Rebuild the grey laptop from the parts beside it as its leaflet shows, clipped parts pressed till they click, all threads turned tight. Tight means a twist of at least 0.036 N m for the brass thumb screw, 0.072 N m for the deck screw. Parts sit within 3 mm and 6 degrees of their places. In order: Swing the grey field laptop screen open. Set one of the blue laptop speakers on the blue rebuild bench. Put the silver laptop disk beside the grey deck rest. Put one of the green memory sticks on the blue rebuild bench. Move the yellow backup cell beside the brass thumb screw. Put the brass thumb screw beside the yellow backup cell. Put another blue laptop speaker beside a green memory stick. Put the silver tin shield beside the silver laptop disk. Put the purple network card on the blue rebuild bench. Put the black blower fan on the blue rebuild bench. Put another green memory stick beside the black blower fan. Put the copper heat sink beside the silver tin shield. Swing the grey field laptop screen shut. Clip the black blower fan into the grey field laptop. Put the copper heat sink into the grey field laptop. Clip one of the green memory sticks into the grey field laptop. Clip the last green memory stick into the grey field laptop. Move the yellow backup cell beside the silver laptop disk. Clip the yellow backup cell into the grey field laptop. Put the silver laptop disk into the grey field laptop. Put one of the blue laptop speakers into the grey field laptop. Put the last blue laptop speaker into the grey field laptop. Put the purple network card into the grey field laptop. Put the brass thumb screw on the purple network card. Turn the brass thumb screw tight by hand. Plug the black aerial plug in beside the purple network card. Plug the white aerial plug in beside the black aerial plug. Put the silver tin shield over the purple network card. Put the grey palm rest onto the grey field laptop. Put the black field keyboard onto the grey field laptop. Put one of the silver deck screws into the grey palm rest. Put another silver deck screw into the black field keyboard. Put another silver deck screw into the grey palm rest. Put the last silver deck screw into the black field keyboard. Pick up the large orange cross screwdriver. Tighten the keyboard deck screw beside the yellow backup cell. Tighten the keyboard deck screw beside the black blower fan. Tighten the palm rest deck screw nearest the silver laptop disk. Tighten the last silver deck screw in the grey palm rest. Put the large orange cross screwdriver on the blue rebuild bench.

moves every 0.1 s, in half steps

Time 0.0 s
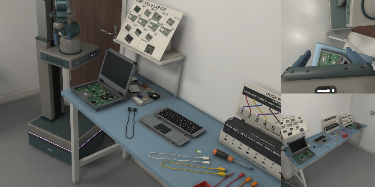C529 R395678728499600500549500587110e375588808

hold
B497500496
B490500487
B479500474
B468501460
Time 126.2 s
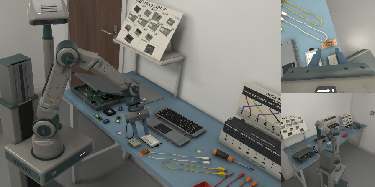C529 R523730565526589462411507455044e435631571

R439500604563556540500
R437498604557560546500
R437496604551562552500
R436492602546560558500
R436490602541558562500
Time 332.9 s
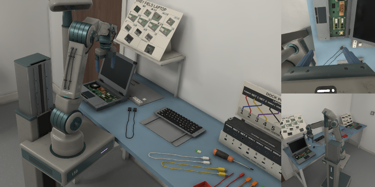C529 R471686655501600500574499567091e451606571

R500460500e500458500
R499466502e501458503
R500478500e503466504
R501490498
hold
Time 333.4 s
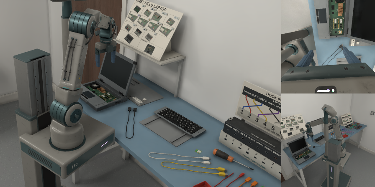C529 R471678655501600500574499567091e451597572

hold
hold
hold
R515506494500500500518
R533512486
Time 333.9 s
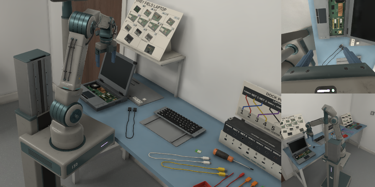C529 R472679655502600500574499567108e451597572

R563524474
R589534465
R606542459
R612542455
R613542454
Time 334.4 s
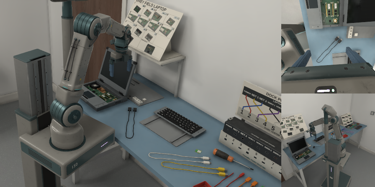C529 R496688645501600500574499567109e458598571

R612544453
R613544454500498500500
R613544454
R613544454
R613544454
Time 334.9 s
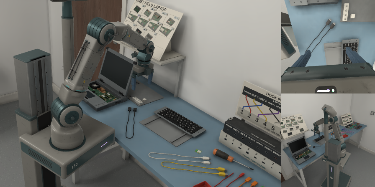C529 R526700633500600500574500568109e473604573

R613544454
R613544454
R613544454
R613544454
R613544454
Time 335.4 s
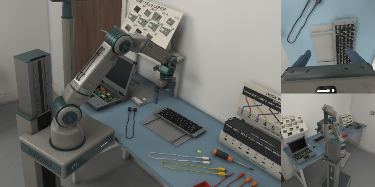C529 R556712620500600500573500568109e492615573

R613544454
R612544453501498498500
R612544453
R613544454
R611544454
